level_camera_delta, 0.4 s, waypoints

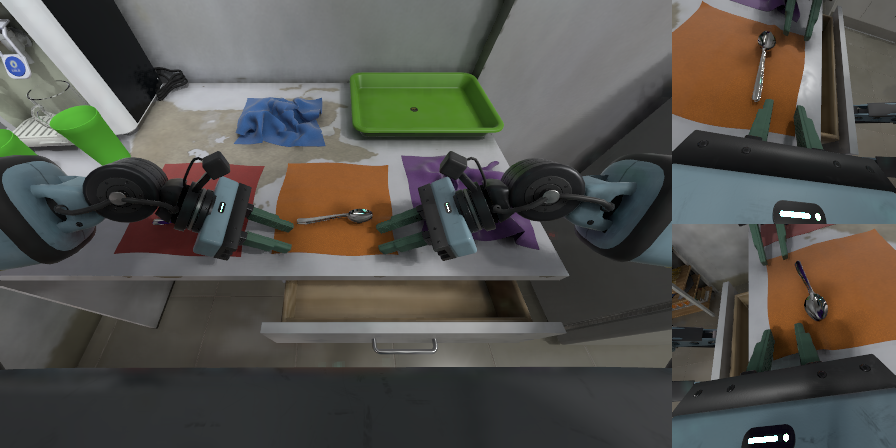R 84 352 199, -81 59 -1, 0 1 100, 30. L -88 352 200, 80 59 1, 1 0 -100, 30. Base. Head 0 57. Camera 495, 0 84 54, 100 0 0

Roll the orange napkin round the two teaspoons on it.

R500506500500500500500 L500504500 B500500500 E499499
